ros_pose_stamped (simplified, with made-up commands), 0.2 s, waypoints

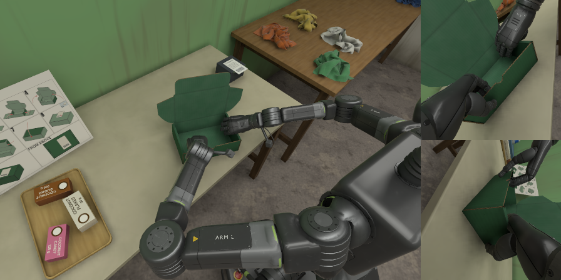R 554 1 802, 58 -12 -81, 23 97 2, 11, tips 13 36 123, 21 62 124, 4 63 124, -12 62 121, -28 65 109. L 493 196 829, 7 -5 -100, -84 53 -9, 2, tips 17 -42 123, 21 -62 126, 3 -56 125, -12 -52 121, -27 -55 110. Base. Camera 62 534 1644, 46 -40 -79, -55 -83 10
right_pose: {position: {x: 0.5539, y: 0.0014, z: 0.8021}, orientation: {x: 0.115, y: 0.944, z: -0.026, w: 0.309}}
right_gripper: {position: 0.0109}
right_thumb: {thumb_x: 0.0129, thumb_y: 0.0364, thumb_z: 0.1228}
right_index: {index_x: 0.0211, index_y: 0.0616, index_z: 0.1242}
right_middle: {middle_x: 0.0040, middle_y: 0.0631, middle_z: 0.1240}
right_ring: {ring_x: -0.0125, ring_y: 0.0621, ring_z: 0.1214}
right_little: {little_x: -0.0277, little_y: 0.0648, little_z: 0.1093}
left_pose: {position: {x: 0.4934, y: 0.1959, z: 0.8288}, orientation: {x: -0.484, y: 0.874, z: -0.040, w: 0.018}}
left_gripper: {position: 0.0016}
left_thumb: {thumb_x: 0.0170, thumb_y: -0.0424, thumb_z: 0.1233}
left_index: {index_x: 0.0214, index_y: -0.0619, index_z: 0.1258}
left_middle: {middle_x: 0.0029, middle_y: -0.0562, middle_z: 0.1253}
left_ring: {ring_x: -0.0124, ring_y: -0.0520, ring_z: 0.1211}
left_little: {little_x: -0.0274, little_y: -0.0548, little_z: 0.1095}
base: {forward: 0.0000, left: 0.0000, turn_left: 0.000}

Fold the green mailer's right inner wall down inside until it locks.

right_pose: {position: {x: 0.5552, y: -0.0001, z: 0.8038}, orientation: {x: 0.115, y: 0.941, z: -0.029, w: 0.316}}
right_gripper: {position: 0.0258}
right_thumb: {thumb_x: 0.0139, thumb_y: 0.0254, thumb_z: 0.1238}
right_index: {index_x: 0.0211, index_y: 0.0676, index_z: 0.1252}
right_middle: {middle_x: 0.0040, middle_y: 0.0681, middle_z: 0.1250}
right_ring: {ring_x: -0.0125, ring_y: 0.0692, ring_z: 0.1214}
right_little: {little_x: -0.0277, little_y: 0.0718, little_z: 0.1093}
left_pose: {position: {x: 0.4941, y: 0.1959, z: 0.8344}, orientation: {x: -0.482, y: 0.875, z: -0.042, w: 0.019}}
left_gripper: {position: 0.0231}
left_thumb: {thumb_x: 0.0159, thumb_y: -0.0274, thumb_z: 0.1233}
left_index: {index_x: 0.0214, index_y: -0.0729, index_z: 0.1248}
left_middle: {middle_x: 0.0029, middle_y: -0.0672, middle_z: 0.1243}
left_ring: {ring_x: -0.0125, ring_y: -0.0660, ring_z: 0.1211}
left_little: {little_x: -0.0274, little_y: -0.0668, little_z: 0.1095}
base: {forward: 0.0000, left: -0.0003, turn_left: 0.000}
